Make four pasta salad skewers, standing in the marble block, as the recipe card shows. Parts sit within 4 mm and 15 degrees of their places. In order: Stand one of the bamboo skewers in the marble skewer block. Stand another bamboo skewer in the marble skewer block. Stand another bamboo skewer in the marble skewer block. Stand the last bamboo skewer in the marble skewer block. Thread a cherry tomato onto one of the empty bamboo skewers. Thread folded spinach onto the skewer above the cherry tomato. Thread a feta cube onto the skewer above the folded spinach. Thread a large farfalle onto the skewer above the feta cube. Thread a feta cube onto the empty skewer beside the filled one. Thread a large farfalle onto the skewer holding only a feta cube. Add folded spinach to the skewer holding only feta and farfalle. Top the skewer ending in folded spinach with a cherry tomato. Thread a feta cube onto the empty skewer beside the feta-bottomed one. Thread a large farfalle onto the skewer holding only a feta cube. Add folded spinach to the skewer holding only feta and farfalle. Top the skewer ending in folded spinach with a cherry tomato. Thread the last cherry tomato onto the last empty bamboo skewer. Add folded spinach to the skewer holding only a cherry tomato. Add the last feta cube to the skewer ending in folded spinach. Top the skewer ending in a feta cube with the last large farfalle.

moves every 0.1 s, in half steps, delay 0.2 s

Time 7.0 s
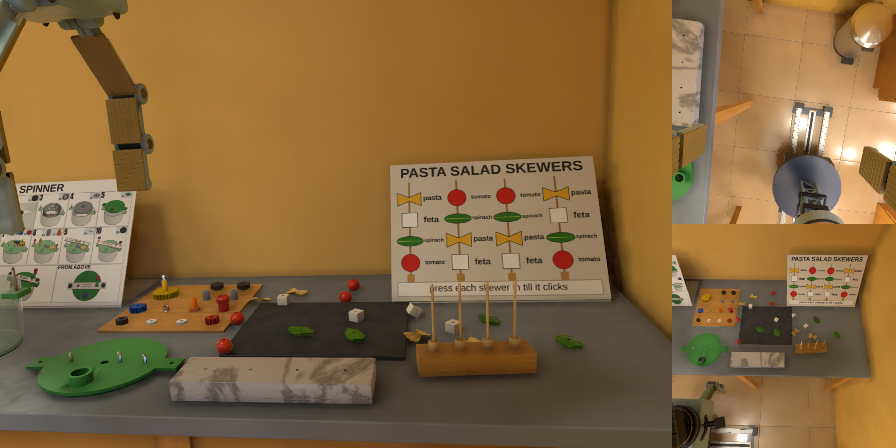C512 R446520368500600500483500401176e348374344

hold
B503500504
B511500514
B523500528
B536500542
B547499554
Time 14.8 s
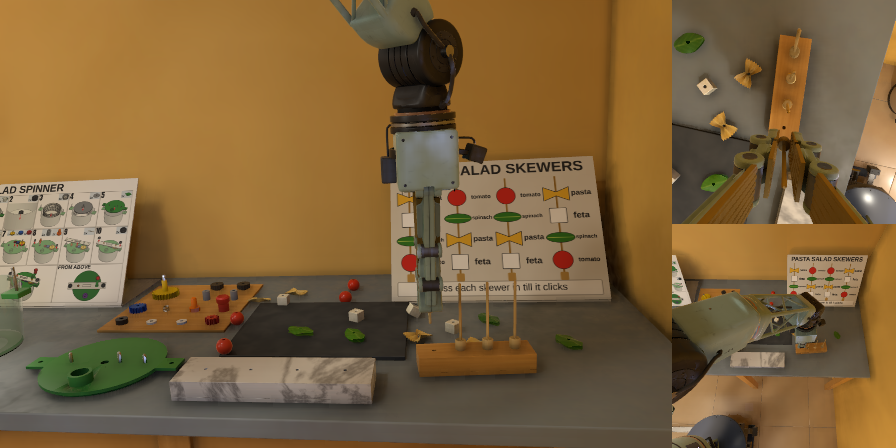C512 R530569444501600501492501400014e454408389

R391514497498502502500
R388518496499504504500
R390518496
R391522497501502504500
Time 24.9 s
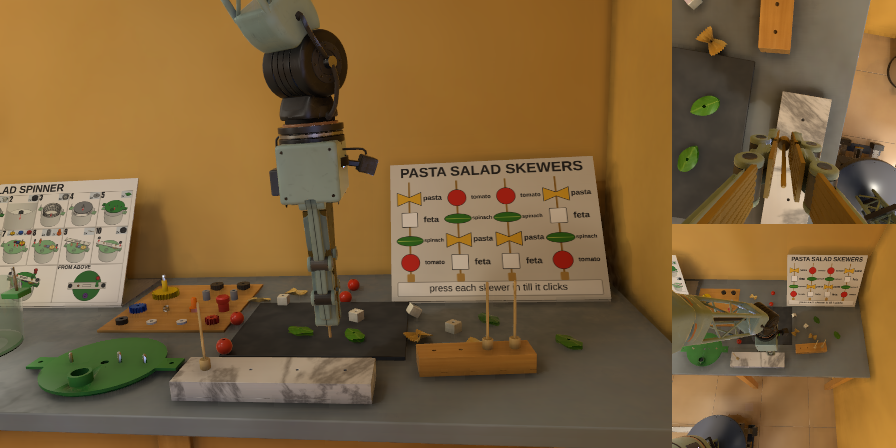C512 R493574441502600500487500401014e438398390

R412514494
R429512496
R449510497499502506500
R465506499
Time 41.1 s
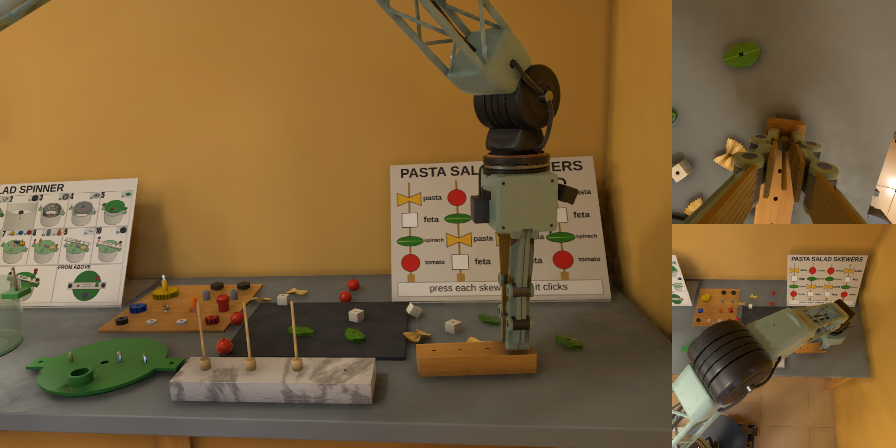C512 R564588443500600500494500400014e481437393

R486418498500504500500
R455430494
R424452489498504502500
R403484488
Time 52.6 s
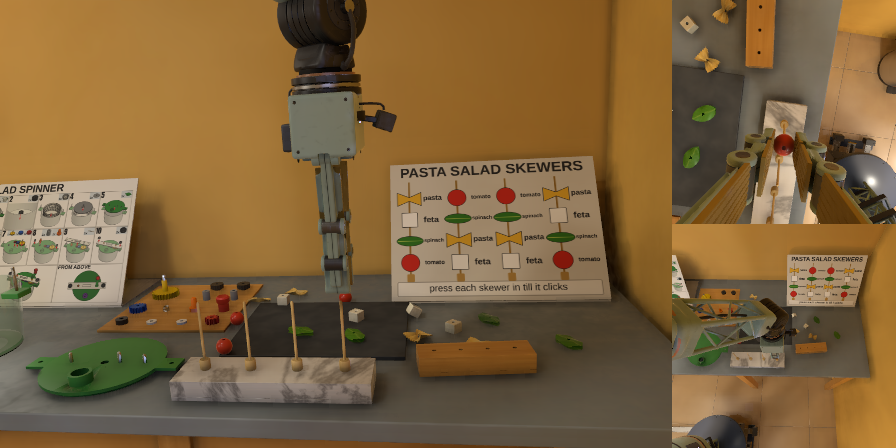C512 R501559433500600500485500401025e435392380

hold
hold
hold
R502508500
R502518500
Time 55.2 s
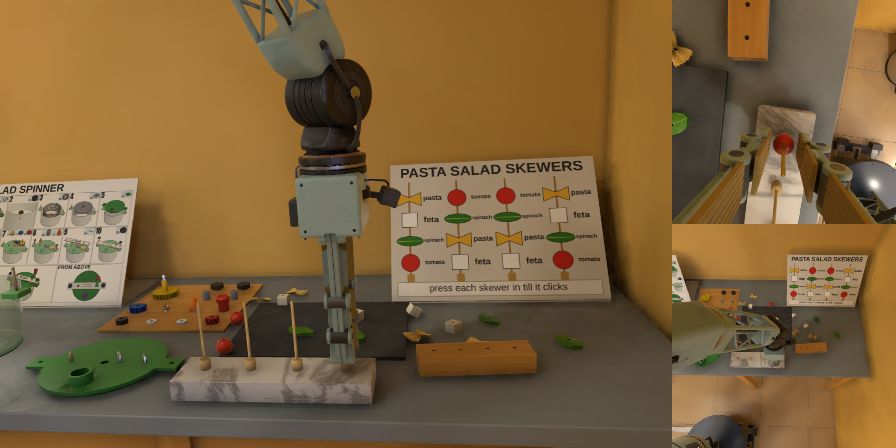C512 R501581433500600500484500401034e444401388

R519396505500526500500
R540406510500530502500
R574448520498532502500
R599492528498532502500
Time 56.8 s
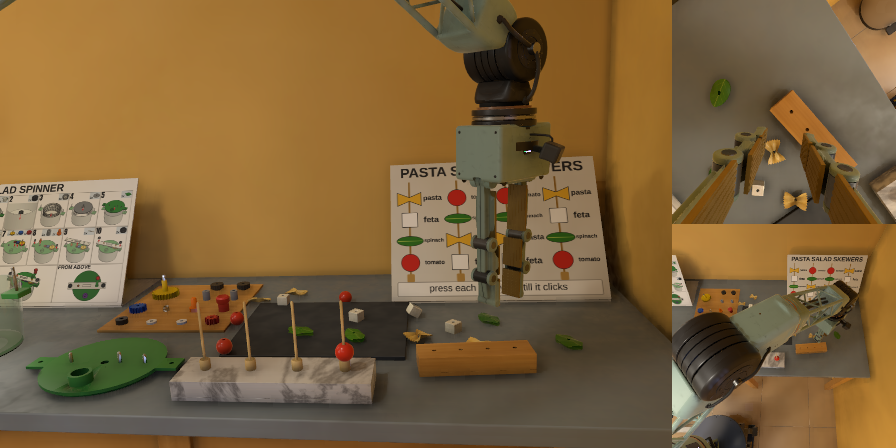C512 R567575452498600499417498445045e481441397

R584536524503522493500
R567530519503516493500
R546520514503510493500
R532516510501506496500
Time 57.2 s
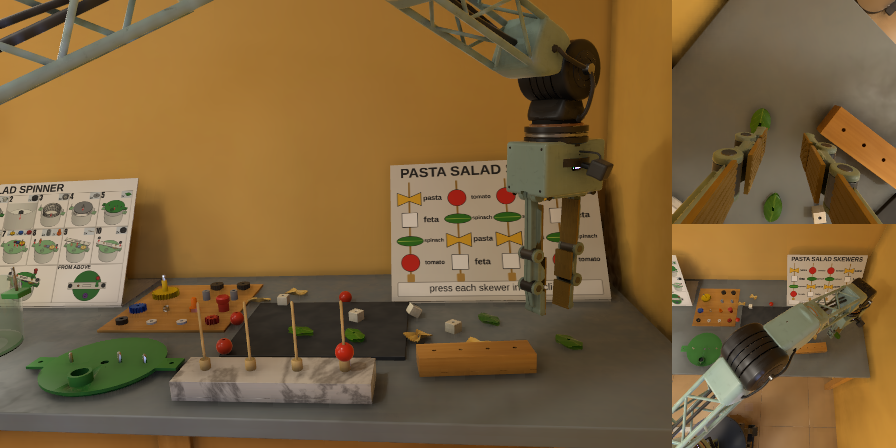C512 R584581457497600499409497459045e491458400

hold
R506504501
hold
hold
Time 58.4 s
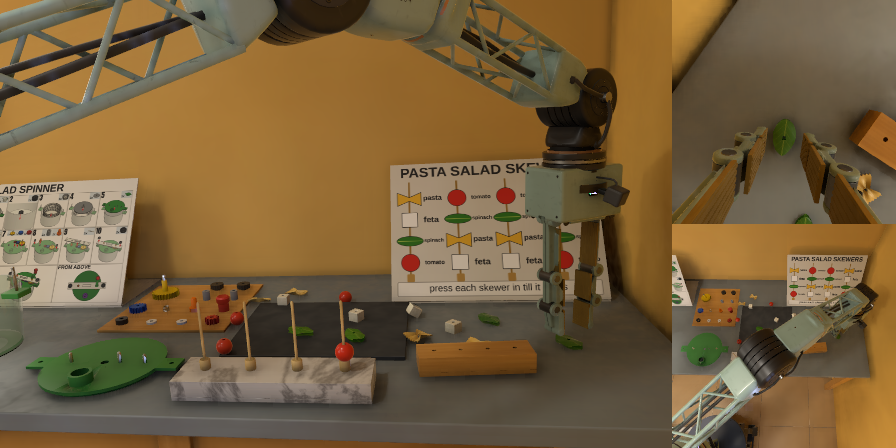C512 R591593459499600500406499465045e496472402

hold
hold
R500500502
R500500502500500500460
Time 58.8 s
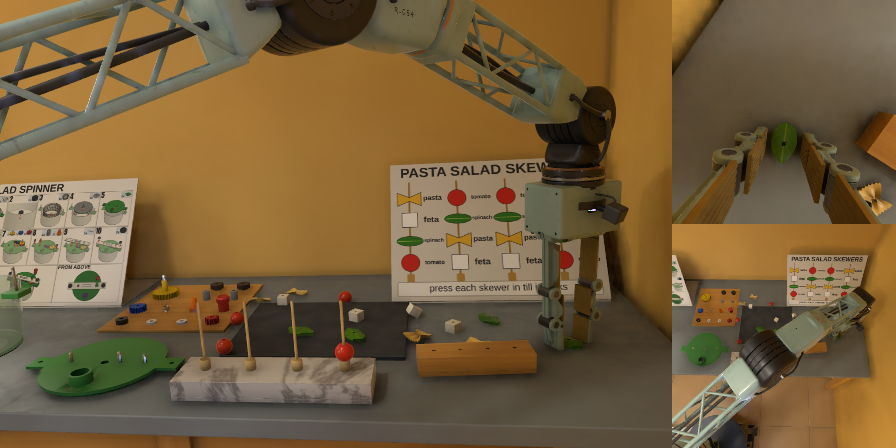C512 R591596459500600500406500465045e496473402

R500500500500500500460
R500500500500500500460
R500500500500500500469
hold
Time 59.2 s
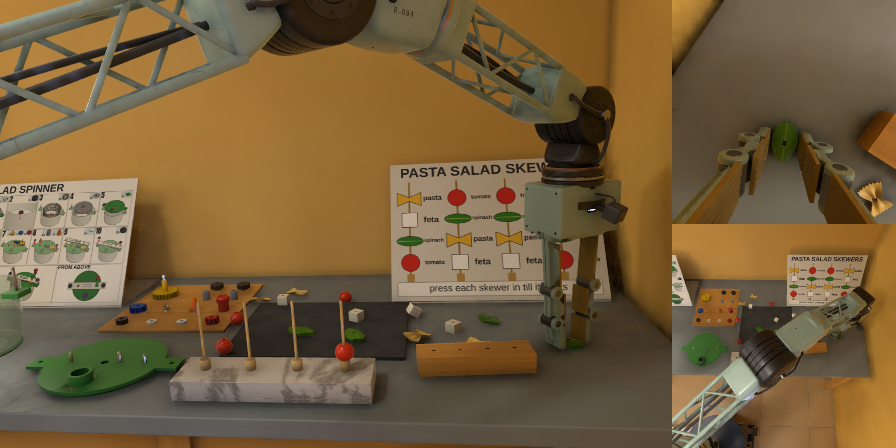C512 R591597459500600500406500465031e496473402

hold
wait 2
R496482499500498500500
R483466494500494500500
R456452486500490500500
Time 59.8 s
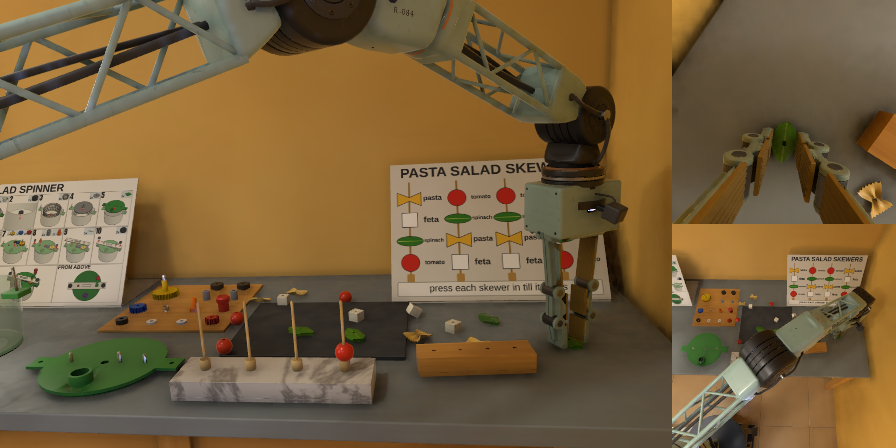C512 R591596459500600500407500464030e496472402

R426456480500486500500
R408456475500482500500
R401454474498482502500
R401456472497482505500
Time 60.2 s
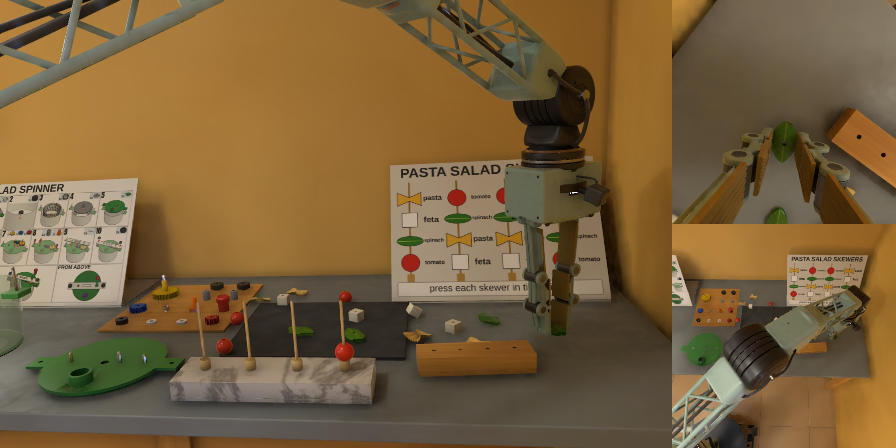C512 R581588456501600501410502457030e490457400

R403458471497480507500
R403458471497480507500
R401458474497480507500
R401458474497480505500
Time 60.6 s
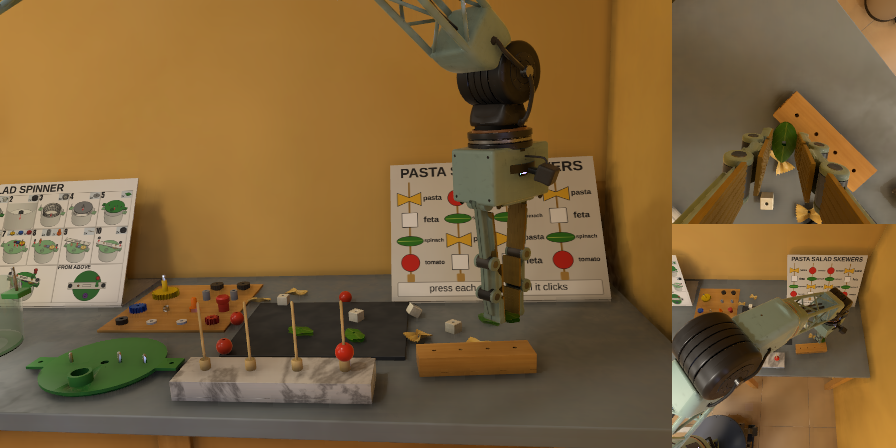C512 R558578450502600501418503443030e473429394

R403458473497482505500
R403458471497482507500
R401458472497480507500
R401460474497480507500
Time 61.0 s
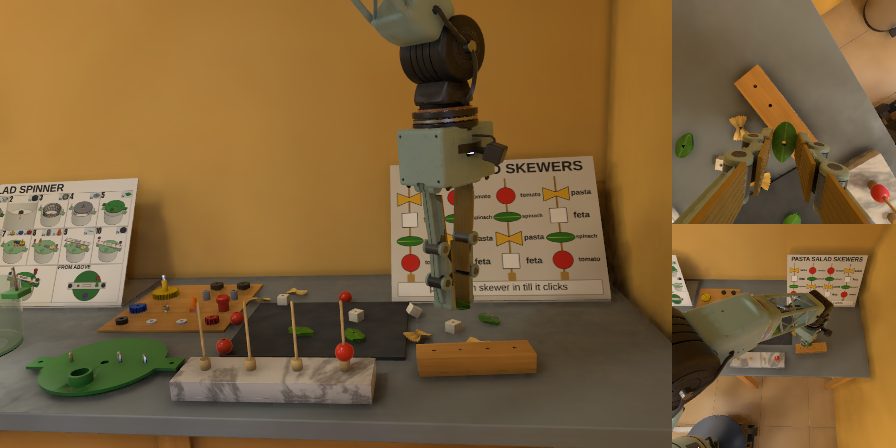C512 R537569444503600501426503433030e459412389

R401462474497480505500
R405468473497482505500
R409472475497482505500
R422482479497486507500
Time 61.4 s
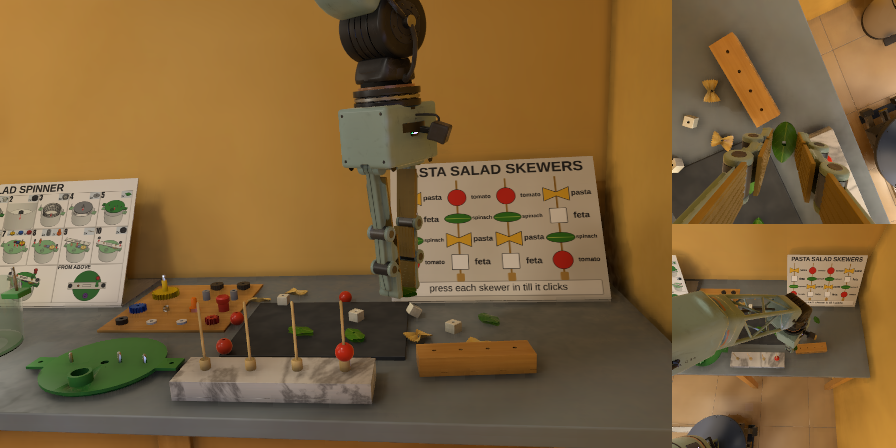C512 R517562438503600501436502423030e444399384

R437490483497490507500
R456498488499492506500
R471498492
R485500496498498502500
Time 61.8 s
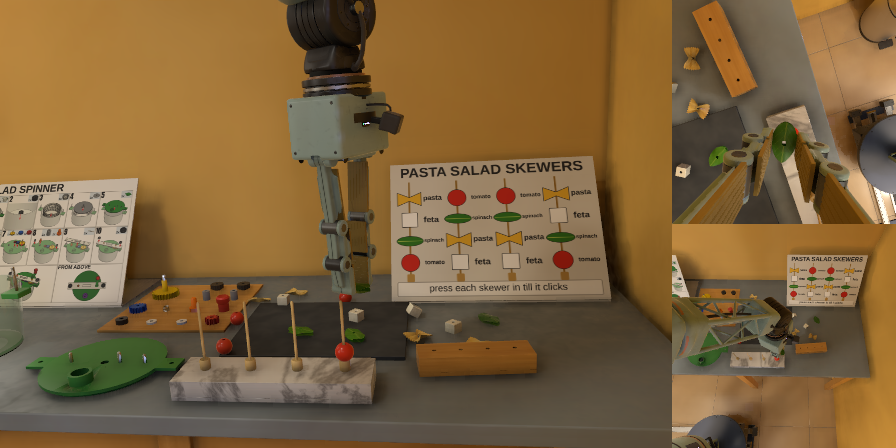C512 R503559434501600500443501418030e435392380

R492500499
R496502501
hold
hold
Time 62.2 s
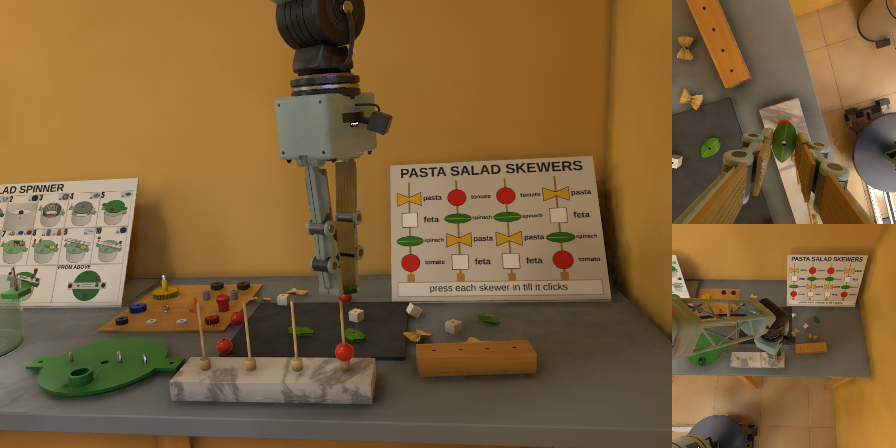C512 R500559434500600500444500417030e434392380

hold
R500508498
R500518498
R500526498
R500530500
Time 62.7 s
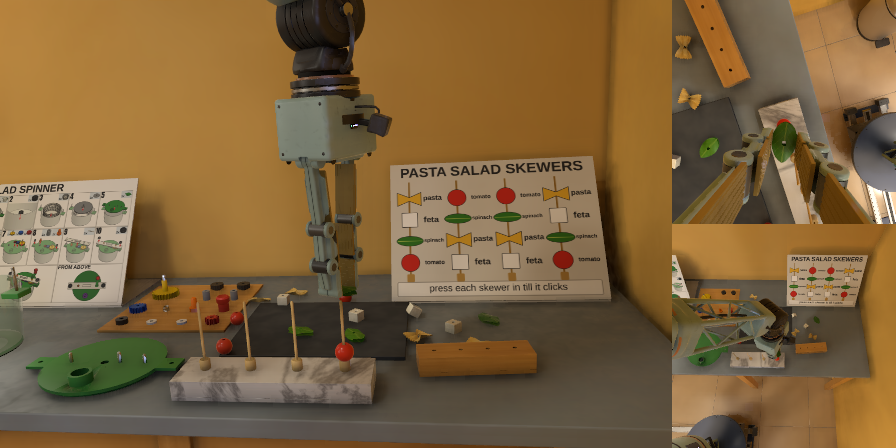C512 R500561433500600500444500417030e435393381

R500542500
R502556500
R500560500
R500550500
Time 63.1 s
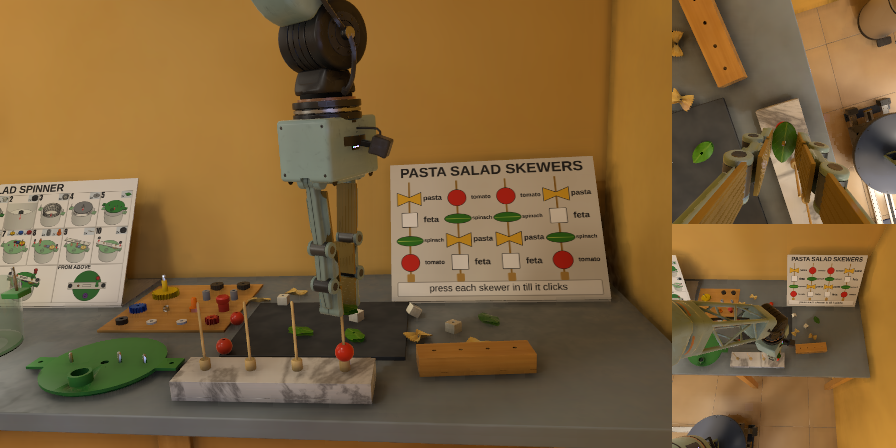C512 R500568433500600499444499417030e438395383

R498534500
R500520500
R500510500
R500506500500500500514
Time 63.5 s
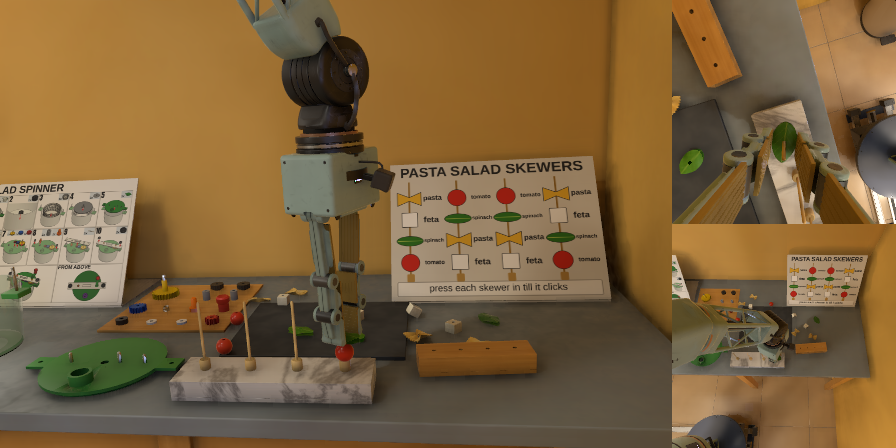C512 R500577433500600499444500417030e443400387

R500502500500500500509
hold
hold
hold
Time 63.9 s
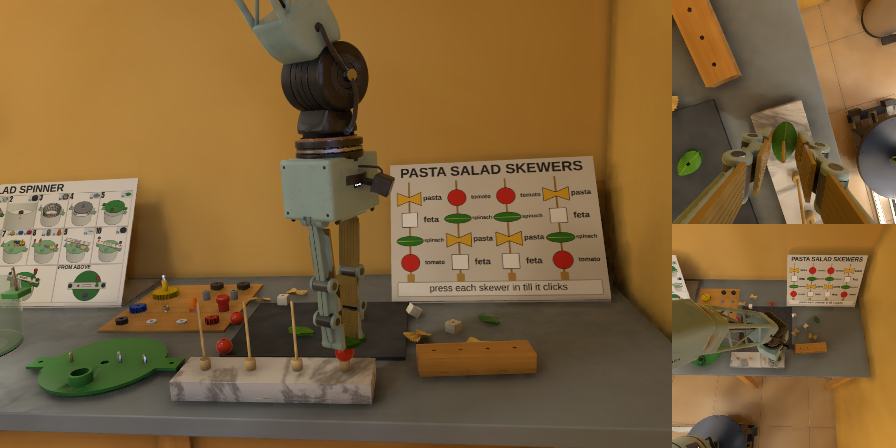C512 R500578433500600500444500417039e444400388

hold
R500480500500498500500
R500458500500494500496
R500428500500488500500
R503412504500484500500
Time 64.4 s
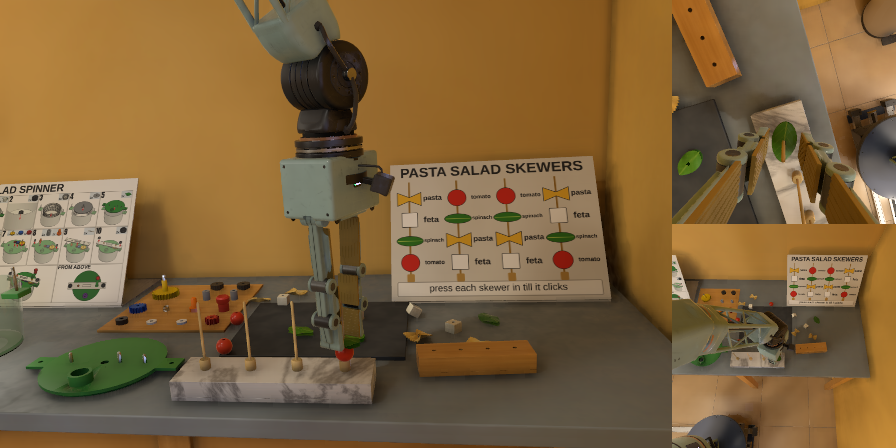C512 R500576433500600500445500417036e442398386

R511410521500480502500
R522422543500476502500
R538464571498474502500
R545502587498474502500
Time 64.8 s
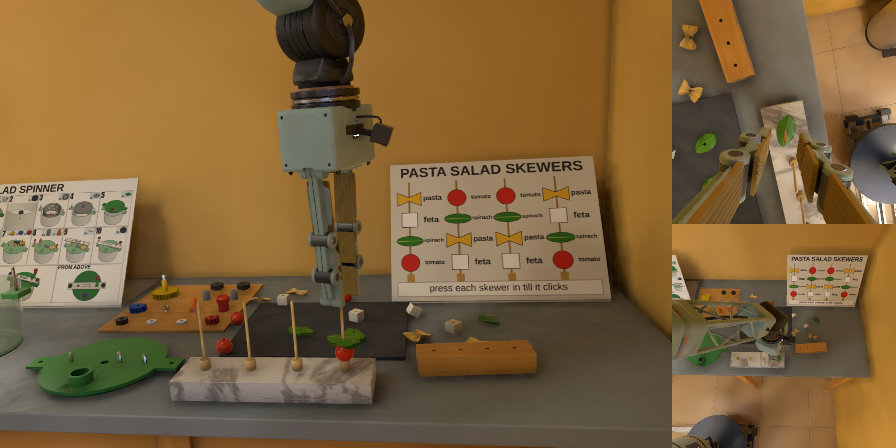C512 R502558436501600501456501410035e435392381

R550534596498476500500
R548544592500476500500
R547548590502476498500
R547552590504474497500
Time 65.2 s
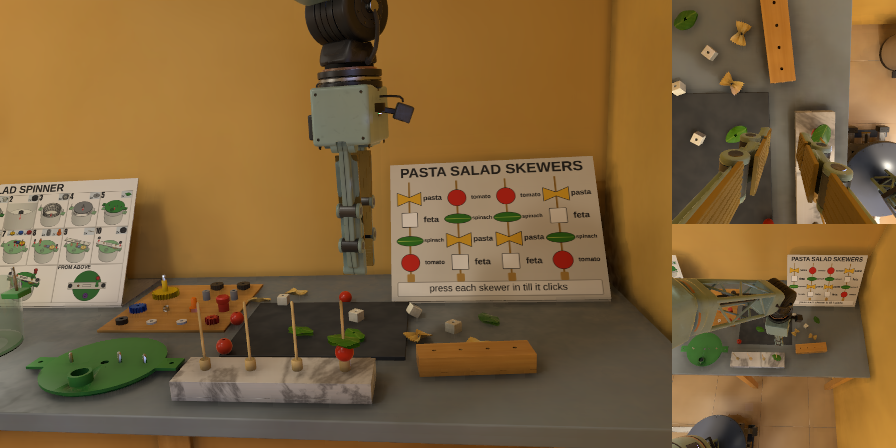C512 R511558453499600499472498404035e443403394

R547552590504474497500
R547552588504476497500
R547552590506476497500
R545552590506474497500
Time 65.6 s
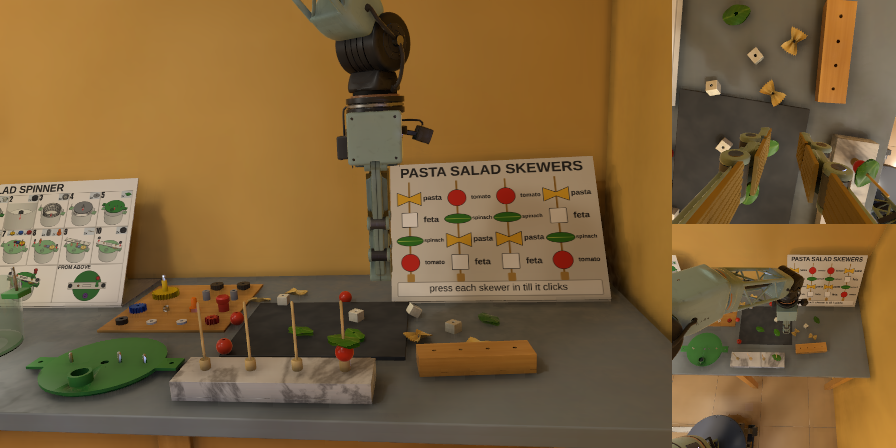C512 R521568471499600498490498400035e452419407

R544550585506476497500
R539548577503478495500
R533540564503484495500
R526532553505488495500
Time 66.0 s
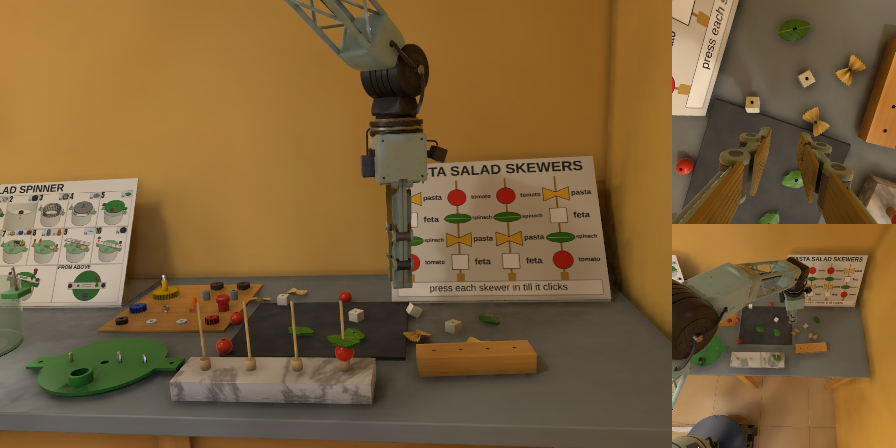C512 R530578489498600498508498400035e459436419

R517522536506492497500
R512514525
hold
hold
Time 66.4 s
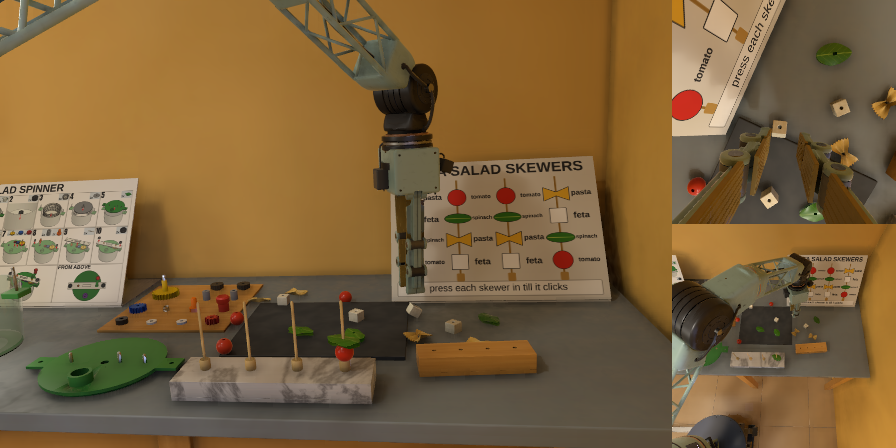C512 R534583498499600499515499401035e462444423

R500500500
hold
hold
hold
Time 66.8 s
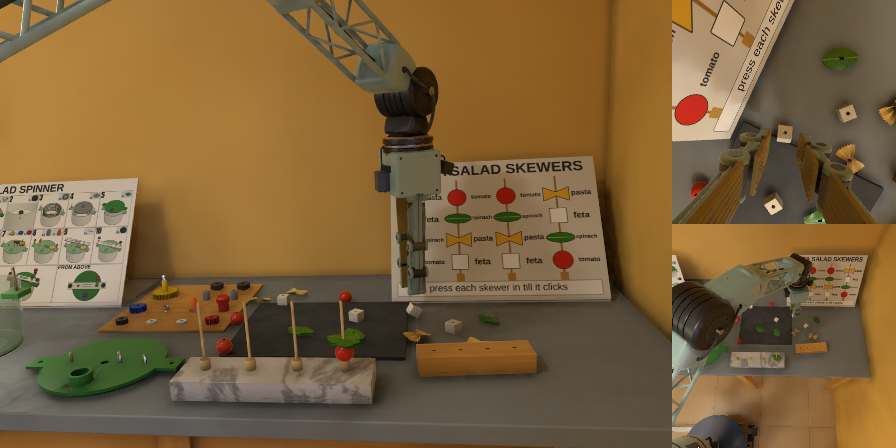C512 R535584499500600500516500401035e462445424

R504504501497500507500
R510510503496502513500
R517518504493502523500
R514520502494500529500
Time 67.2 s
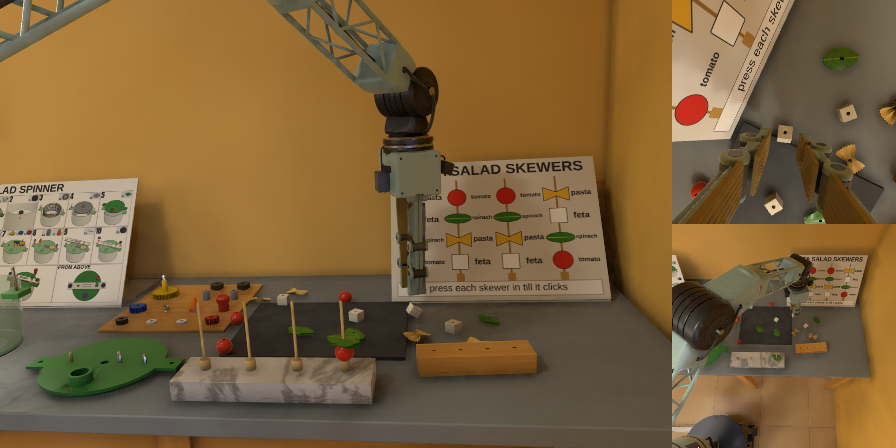C512 R535584499498600499515500401035e464448425

R510526501496498529500
R504532497497498525500
R496534499496500517500
R494538499497500510500
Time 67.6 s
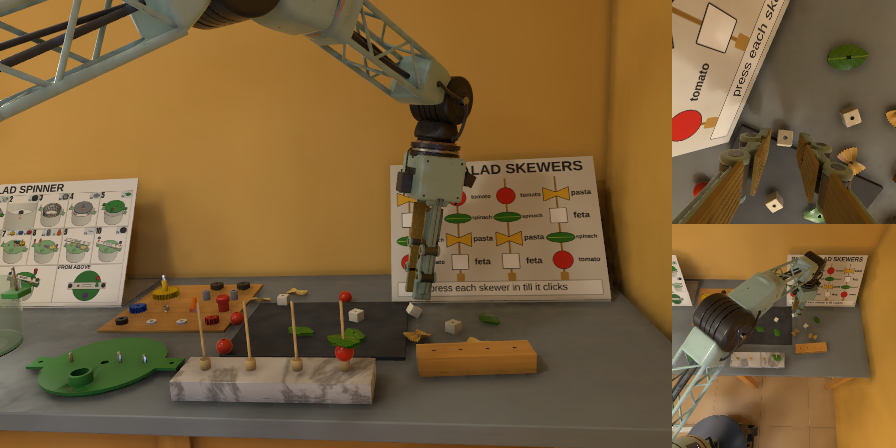C512 R538588500480598495516498401035e475468427

R492526497499500504500
R497516496
hold
hold
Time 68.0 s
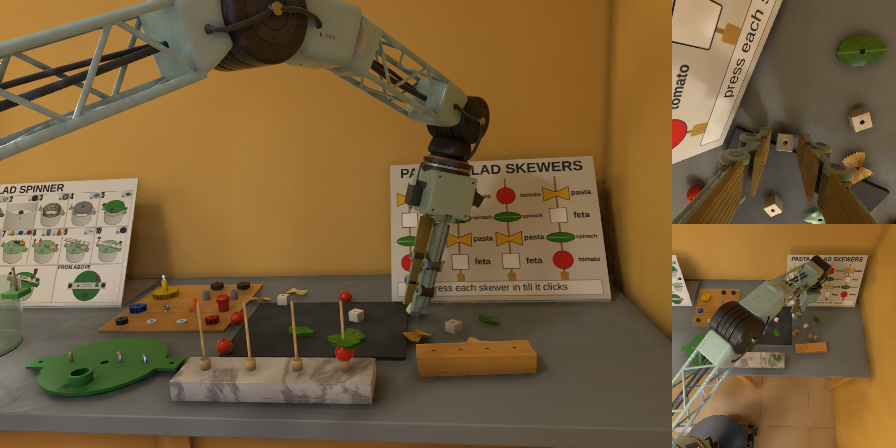C512 R537594499474596493516498401035e477475428

hold
R500500500500500500465
hold
hold
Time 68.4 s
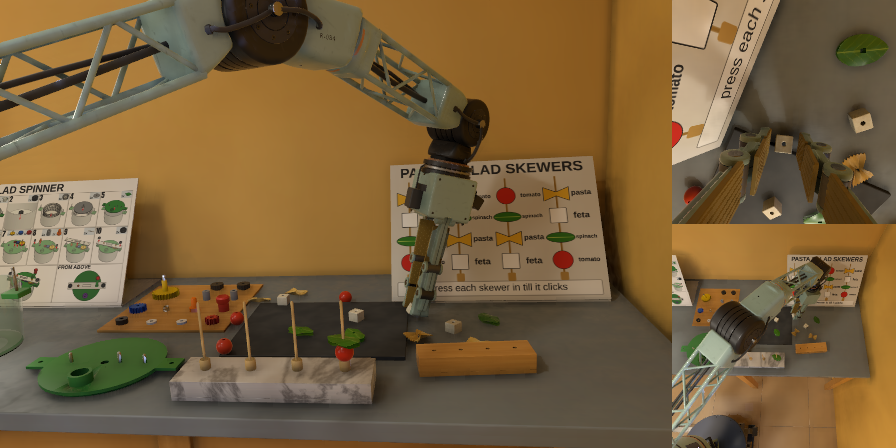C512 R537595499474596494516498401035e477475428

hold
hold
hold
hold
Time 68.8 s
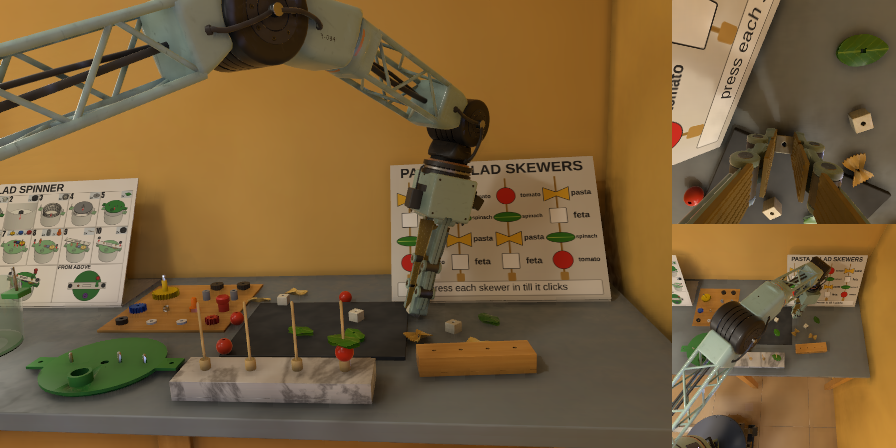C512 R537595499474596493516498401020e477475429

hold
R497478496500500498500
R495458491501500492500
R484442472498500486500
R473446453498498484500
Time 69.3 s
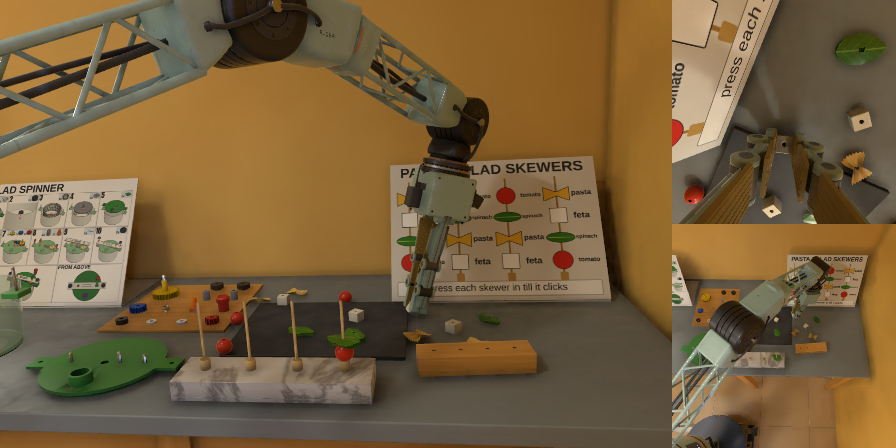C512 R536591498476597494516498401020e475470427

R465450438495498482500
R460450431495498482500
R457454427495496482500
R455454424495496480500
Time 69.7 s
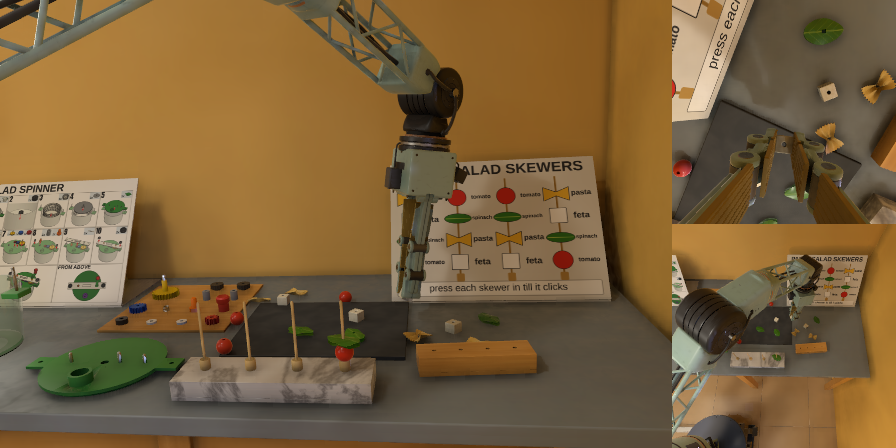C512 R530581487488599493516495401020e465443420

R454454420495494480500
R454454418497494480500
R453454414501492482500
R449450412503492481500
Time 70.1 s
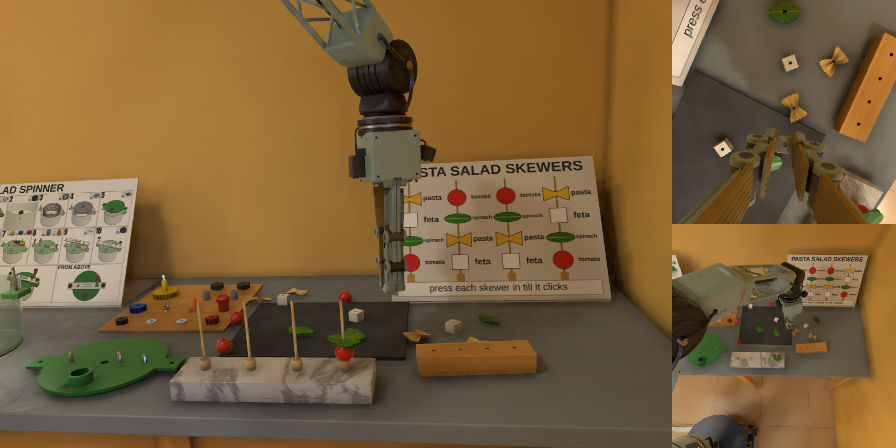C512 R522573473501600493518493402020e454424412

R447448409505492481500
R447454409506494483500
R448460408508494485500
R454470416507494489500
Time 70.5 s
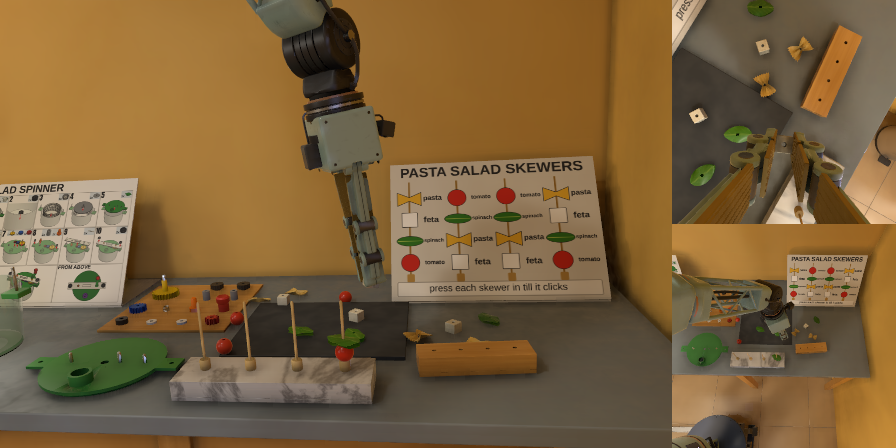C512 R511563454517599500523496403020e438402396

R459480427505494493500
R470490446502496498500
R478496461500500500500
R486500476
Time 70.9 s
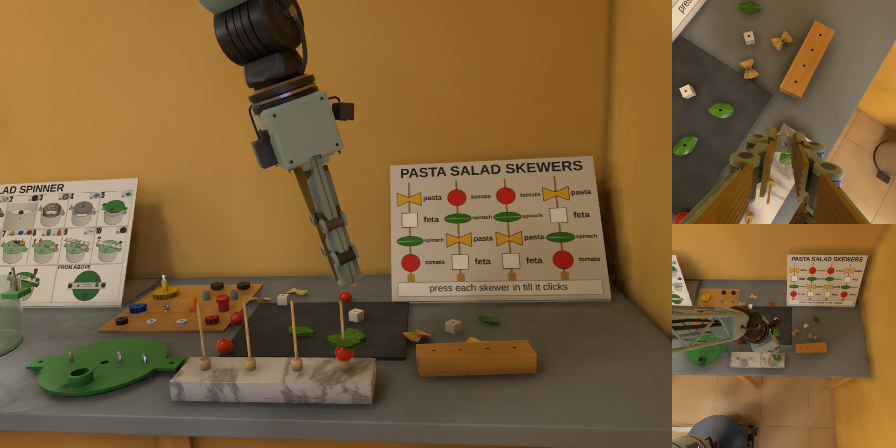C512 R501558437526596508528500404020e423386378

R494502489498500500500
R499500496
R500500498
hold
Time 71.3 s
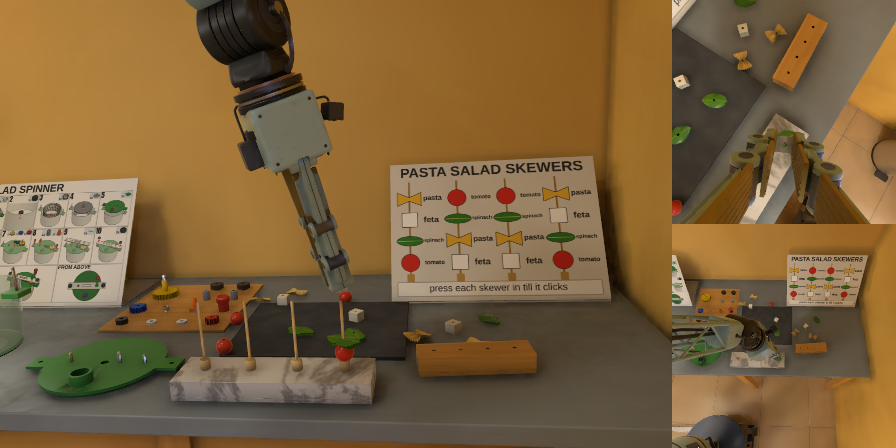C512 R499557433526596507528500404020e422385376

hold
hold
R500500502
R500502502498500498500
R498502502
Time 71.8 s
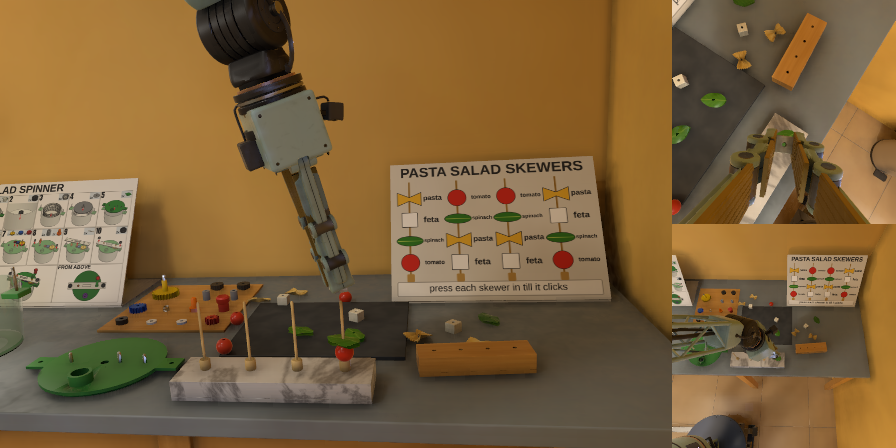C512 R499558433526596507528500404020e422385376

R498502502495500497500
R500502500
R500504502496500499500
R500504500496500499500
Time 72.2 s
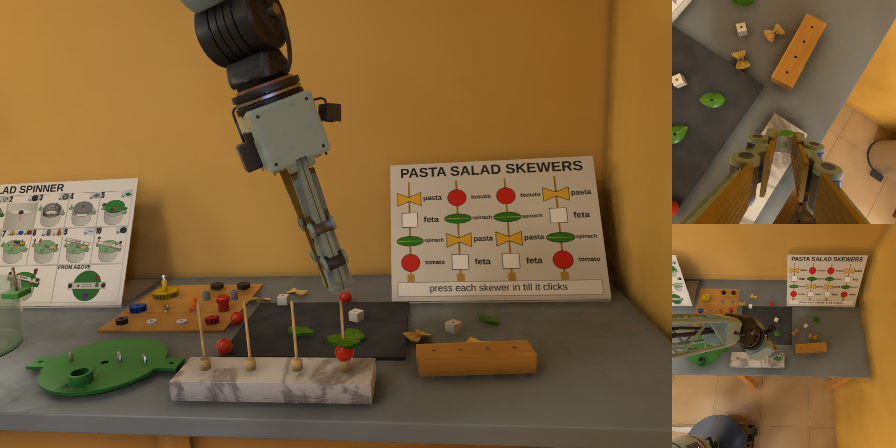C512 R499558433528596505528497404020e422385378

R500504502495500497500
R500504500495500497500
R500506500495500497500
R500512500
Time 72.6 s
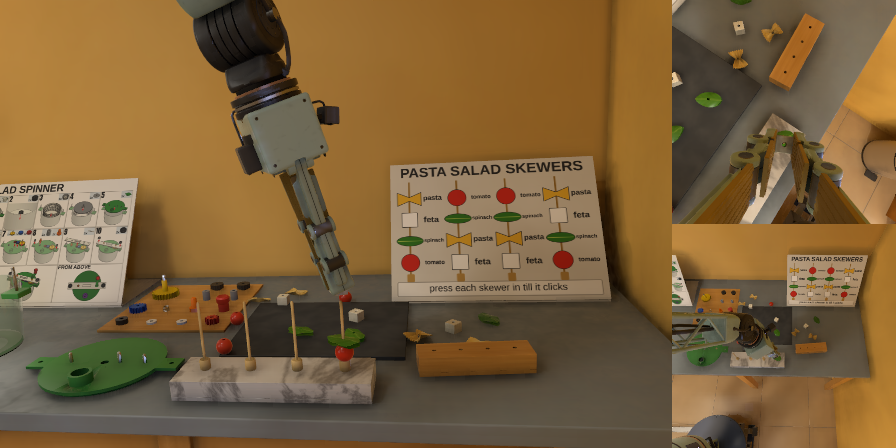C512 R499559434529596502528494404020e422386380

R500520500496500499500
R500536498
R500548500
R500554500
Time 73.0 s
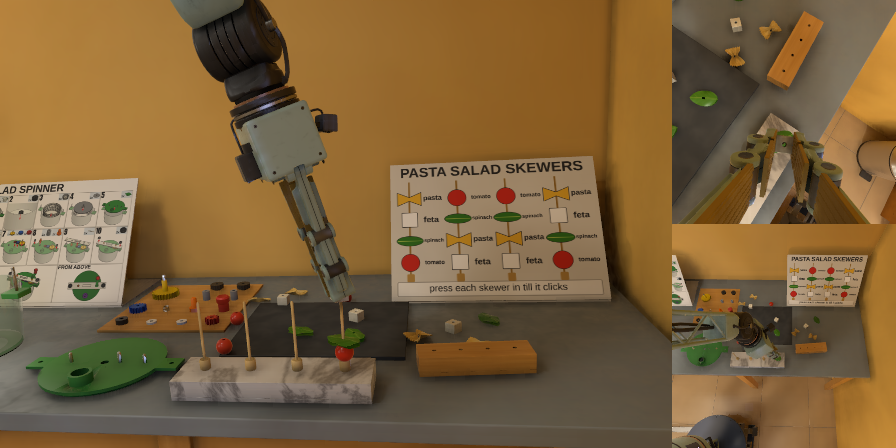C512 R499562434530595500528491404020e423387382

R498550500
R498536500
R498522500
R498512500
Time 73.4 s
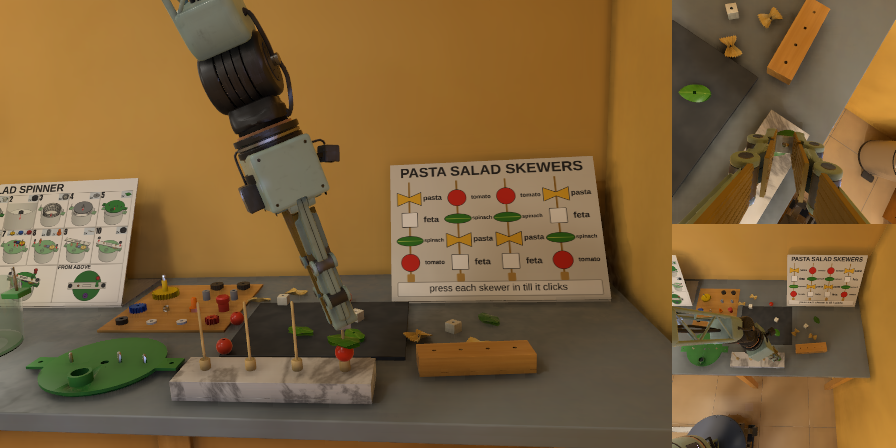C512 R499572434530595499528491404020e428392388

R500506498500500500514
R498504498500500500509
R498500500
R500500502
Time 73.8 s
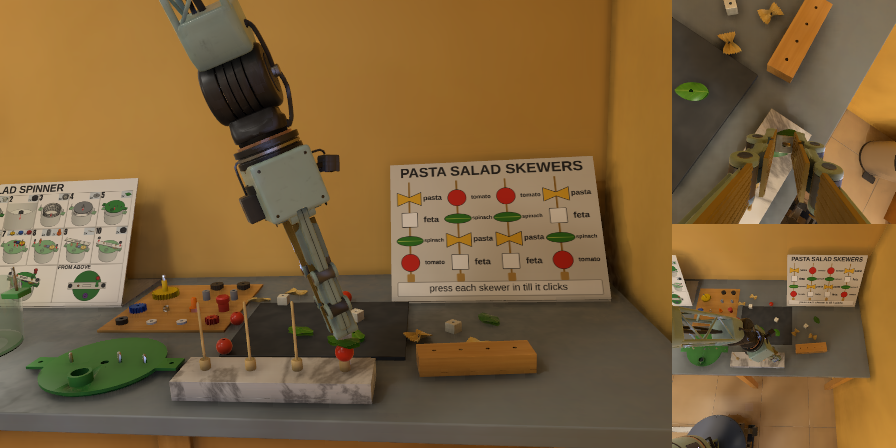C512 R499575433530595500528491404033e430394390

hold
hold
hold
hold
R500478500502502498500
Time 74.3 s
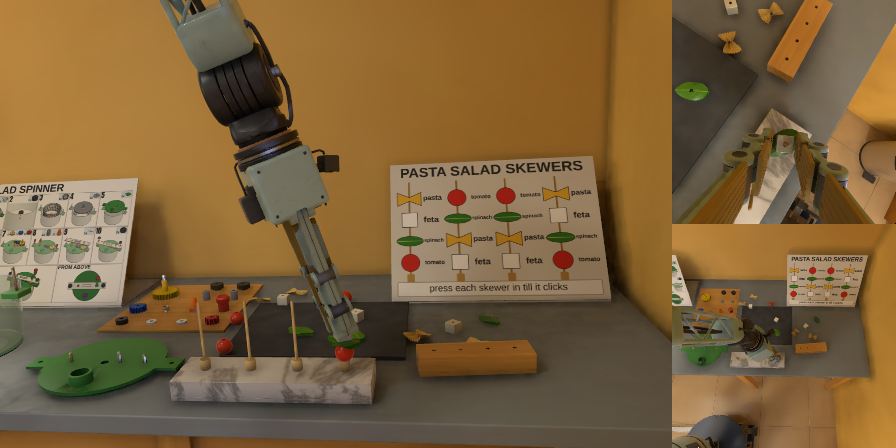C512 R499575434530595500528491404029e430394390

R502452500506506497500
R507420503507514495500
R522410511508522497516
R551436529504532499500
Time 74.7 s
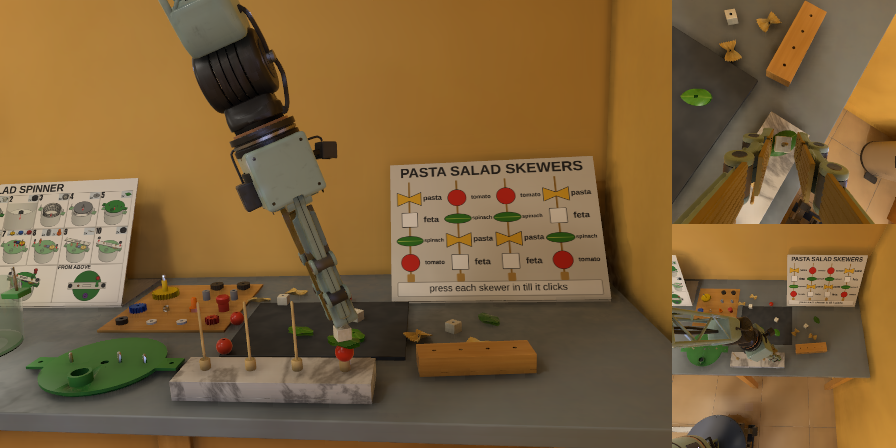C512 R499568433532595501524493403029e427391387

R579476543503536506500
R594522553501538510500
R594540551502538512500
R592552549504538512500
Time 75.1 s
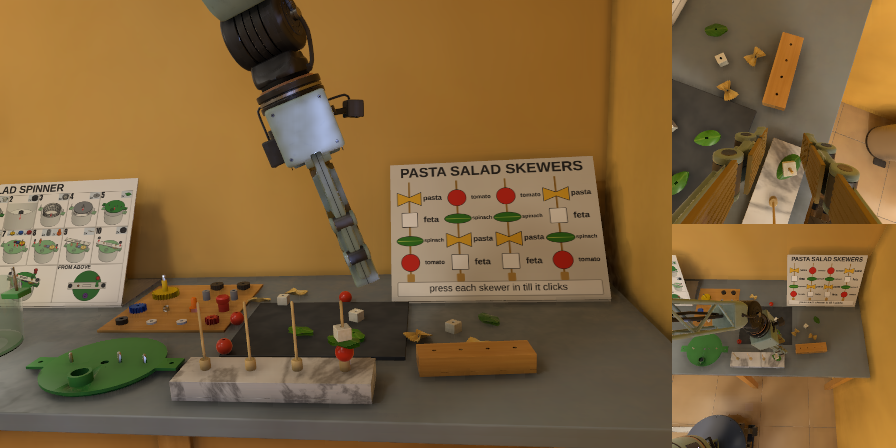C512 R513559441529596496499496400045e430393387

R588558548506536511500
R587558544508534513500
R587558546510534515500
R585560546512532514500
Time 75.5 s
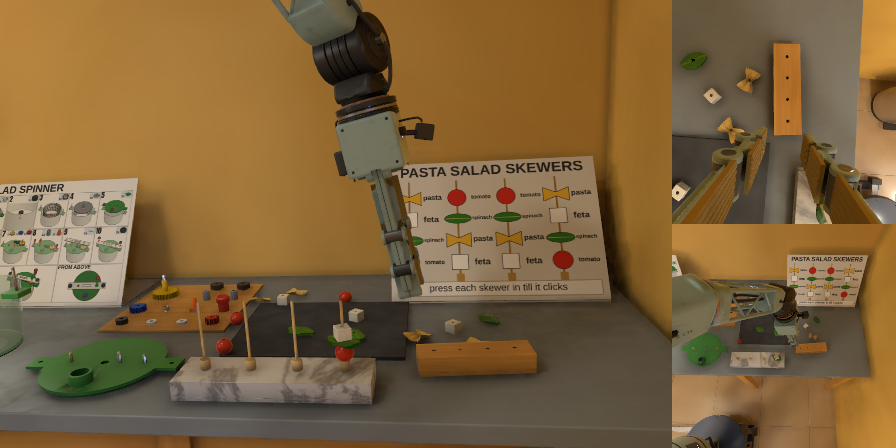C512 R529568450518598492476496403045e445406396

R581556543512530514500
R568548537514522510500
R557540530511516507500
R537526521510510503500
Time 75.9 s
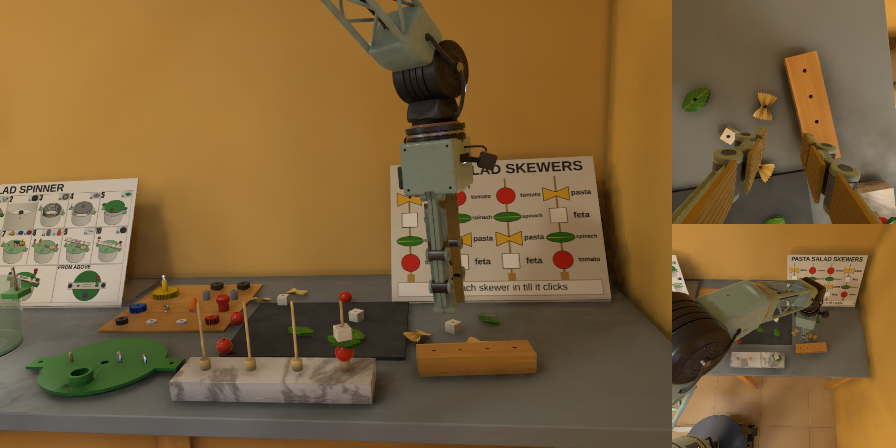C512 R547580460502600495453497412045e467430404

R524516513508506499500
R510510503
R504502501504502497500
hold
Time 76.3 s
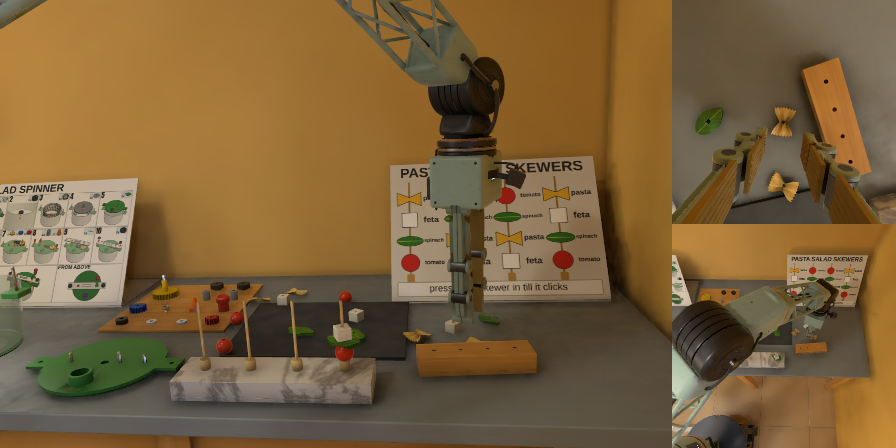C512 R553584463499600499449499414045e473437404

hold
hold
R498524500
R498546500
